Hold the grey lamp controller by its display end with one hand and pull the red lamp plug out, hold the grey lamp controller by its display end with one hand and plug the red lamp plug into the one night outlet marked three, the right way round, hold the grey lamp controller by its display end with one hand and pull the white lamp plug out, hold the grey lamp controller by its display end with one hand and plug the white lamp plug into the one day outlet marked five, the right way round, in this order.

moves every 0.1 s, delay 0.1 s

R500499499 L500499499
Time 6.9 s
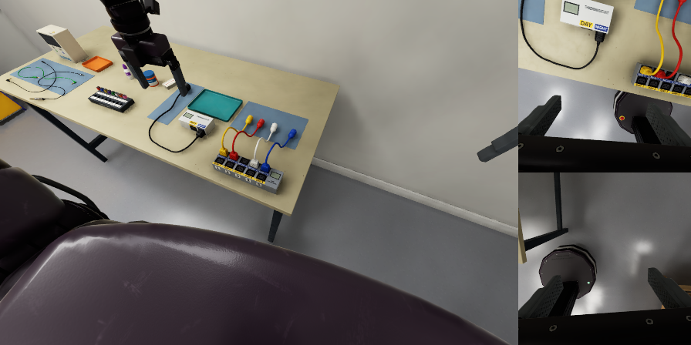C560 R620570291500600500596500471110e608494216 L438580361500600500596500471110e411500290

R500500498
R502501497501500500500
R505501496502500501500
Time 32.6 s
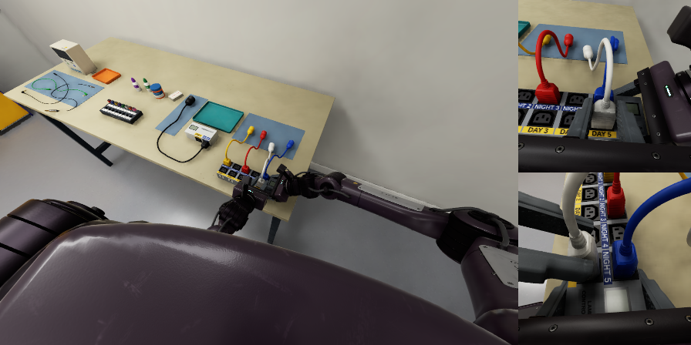C560 R507669331432566532542500591075e604590262 L506653329538549578590500456029e407612250

L501505499
L500508499
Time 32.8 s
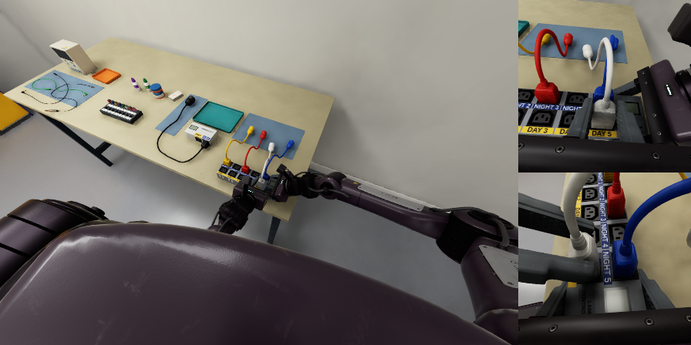C560 R507669331432566532542500591075e604590262 L506653329538549578590500456029e407612250

hold
hold
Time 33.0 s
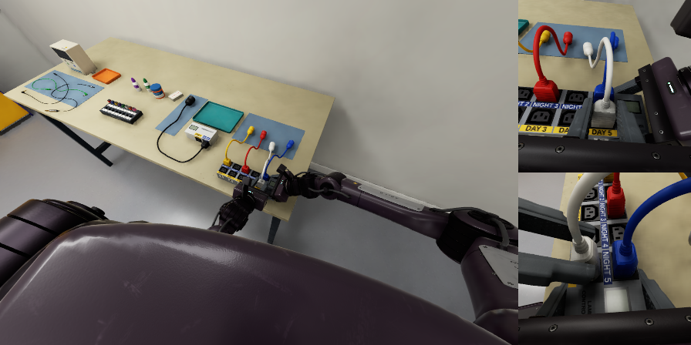C560 R507669331432566532542500591075e604590262 L506655329538549578590500456029e408612250

hold
L500507499
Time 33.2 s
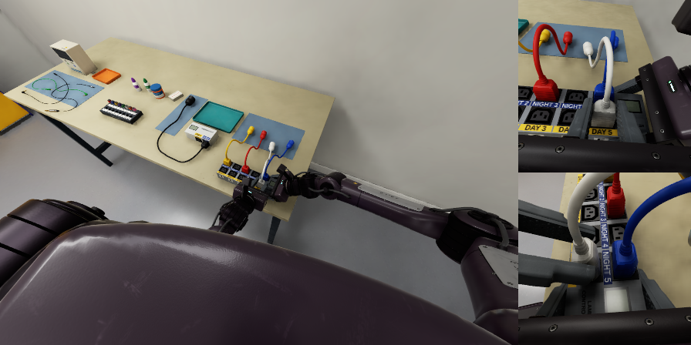C560 R507669331432566532543500591075e604590262 L506655329539549578590500456029e408612250

L500513499
L500518499498500501500
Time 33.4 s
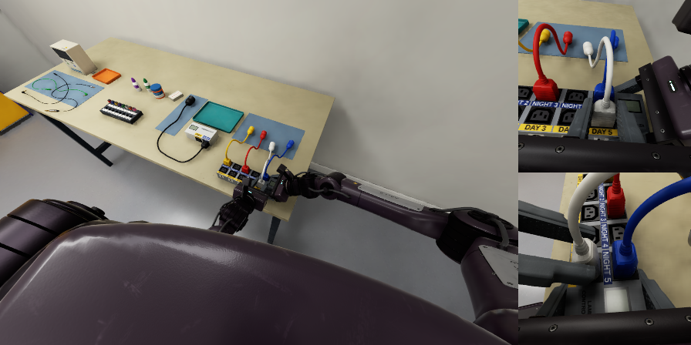C560 R507669331432566532543500591075e604590262 L506655329539549578590500456029e408612250

L500522499497500502500
L500523498
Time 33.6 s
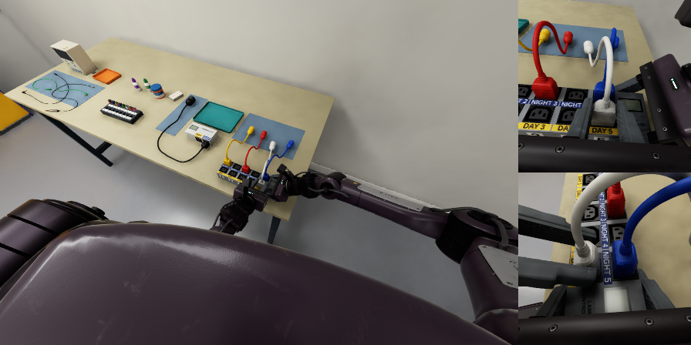C559 R508669332432566532543500590075e604590263 L506657330539547579590499457030e409613251

hold
L500510498
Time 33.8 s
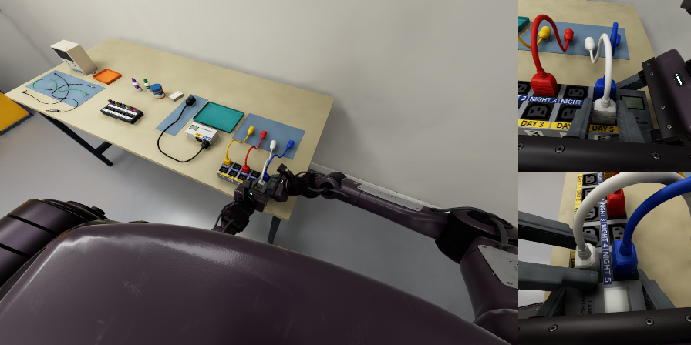C559 R507669332432566532543500590075e604590263 L506658330538547579590500457030e409613251

L500502498497501501500
L500497498
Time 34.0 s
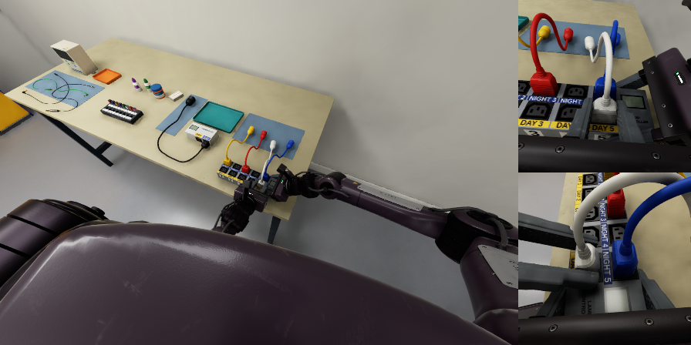C559 R507669331432566532543500591075e604590263 L506659330538548579590500457029e409613251

L500493498
L501492498500500500500
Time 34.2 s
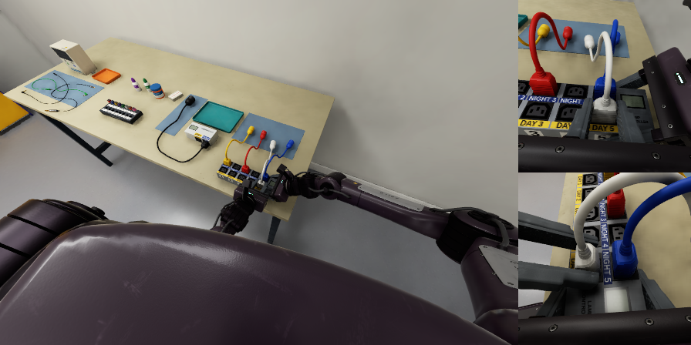C560 R507669331432566532542500591075e604590262 L506658329538549578590500456029e408613250

hold
hold
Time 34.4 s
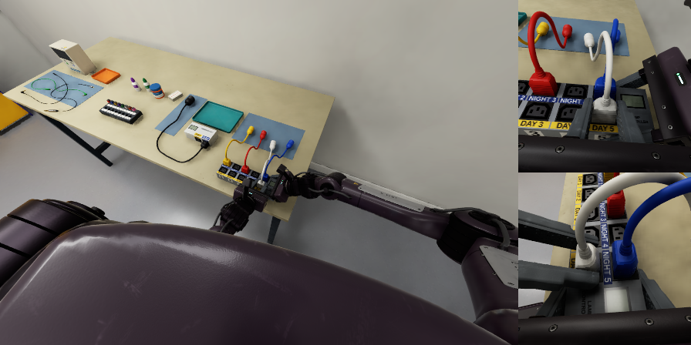C560 R507669330432566532542500591075e604590261 L506658329538551578590500456029e408613249

R502504498 L500492499
hold
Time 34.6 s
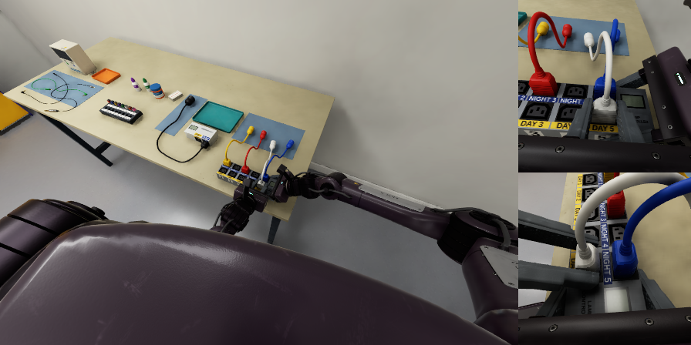C560 R507669330432566531542501591075e604589262 L506658329538551577590500456029e408613250

R502505498
R502505498501500499517
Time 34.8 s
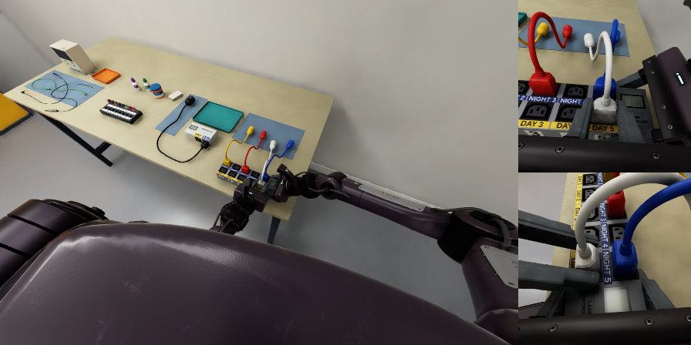C560 R507669330432566531542501591075e604589262 L506658329538551577590500456029e408613249

R501503497501500500500 L500496499
R501500497501500500521 L500498499502500499510
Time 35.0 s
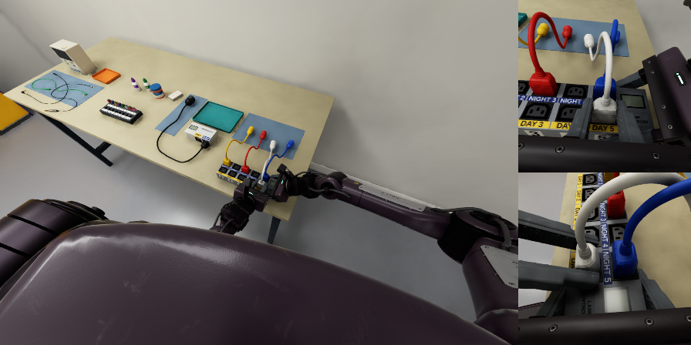C560 R507668330432566532542500591075e604589262 L506658329538551578590500456029e408613250

R500500497 L500499499501500499504
R500498500501500501500 L499502497
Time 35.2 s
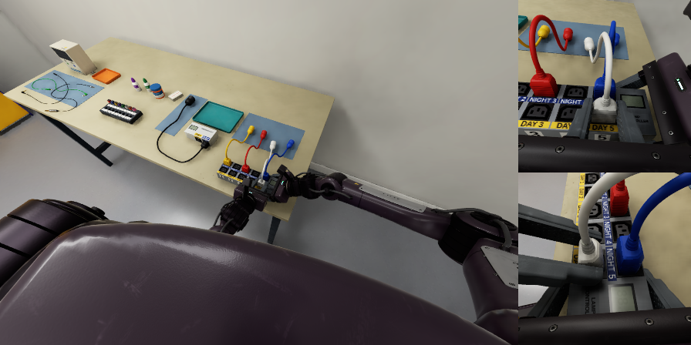C560 R507669330432566532542500591095e604589261 L506657329538549578590499457029e408613250

hold
hold
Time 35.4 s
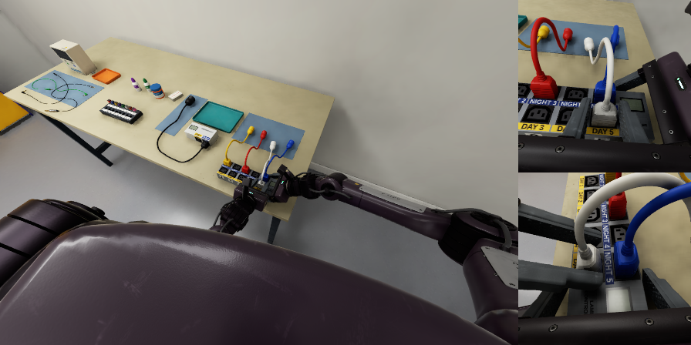C560 R507669330431565532542500591096e605590261 L506657329538549578590499456035e408613250

R503495498 L499499496500500501500
R506489497 L497494494
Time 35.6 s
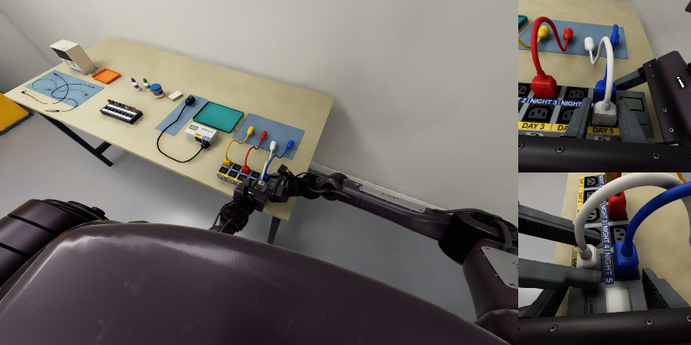C560 R508668330431565532542500591096e605589261 L506657329538549578590499456033e408612250

R511480495e513487497 L495486490
R515472493 L494480486500499501527e492495498
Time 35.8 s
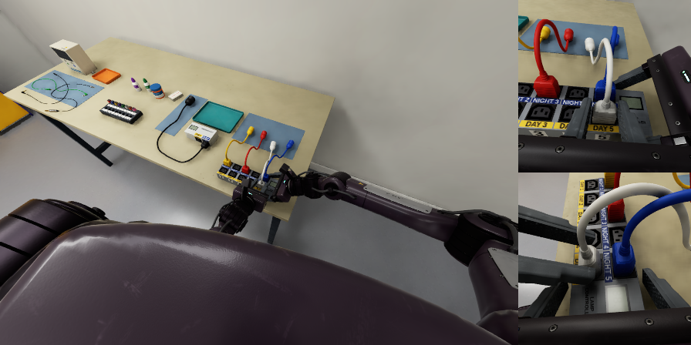C560 R509665329431565532542500591096e606588260 L505655328538550578590500456033e407612249

R518466492 L493475483
R519462491500501500500 L492471482
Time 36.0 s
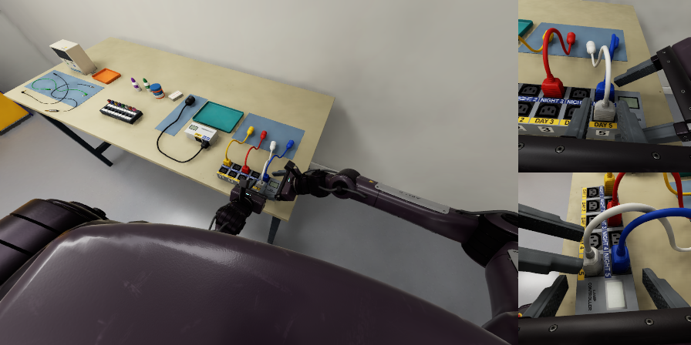C560 R513659328431565532542500591096e611584259 L504650324537550578590500457033e406611249

R518463491 L492472483
R515466492 L493476484
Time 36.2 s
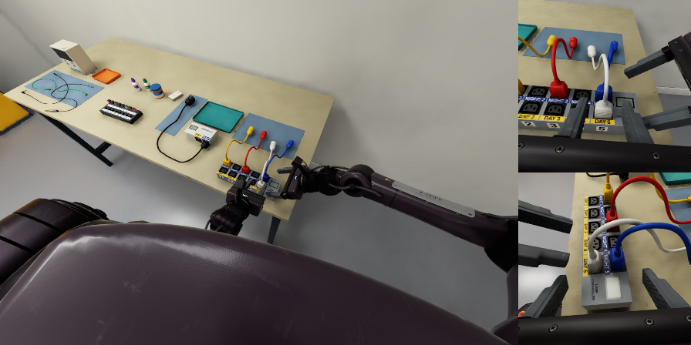C560 R517650326432565533543500590096e615580256 L502644321537550578590500457050e403609247

R511473494 L495482488
R507481496 L497487493
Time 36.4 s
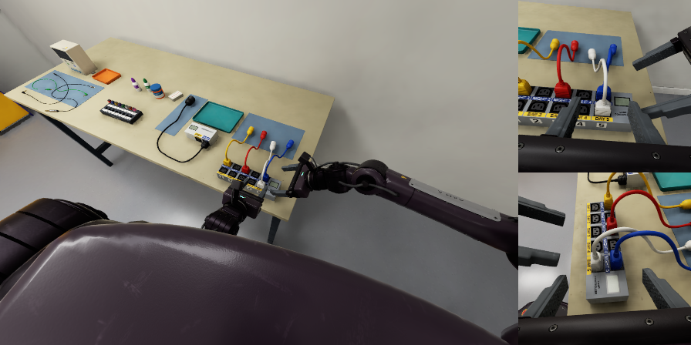C560 R521642325432565533543500590096e620575252 L500638317537550578590500457060e401607245

R504491497 L498493496
hold
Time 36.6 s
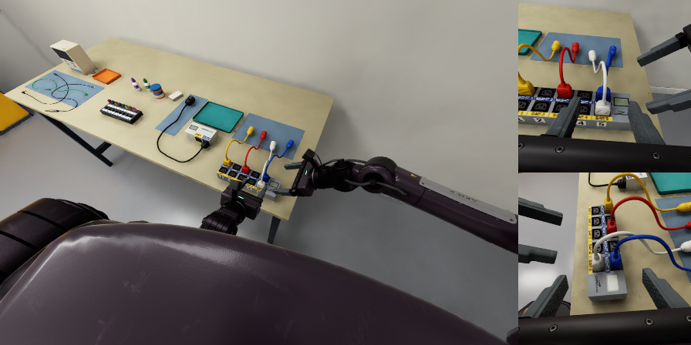C560 R522640324432565533543500590096e621574251 L500637317537550578590500457060e401607244

hold
hold
R499499499
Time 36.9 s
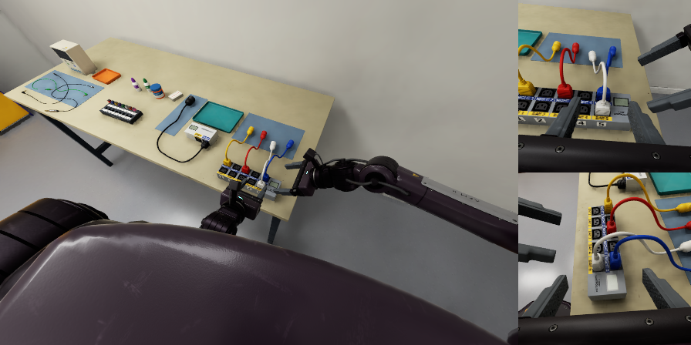C560 R522640324432565533543500590096e621574250 L500636316537550578590500457060e401607244

hold
R498499499
hold
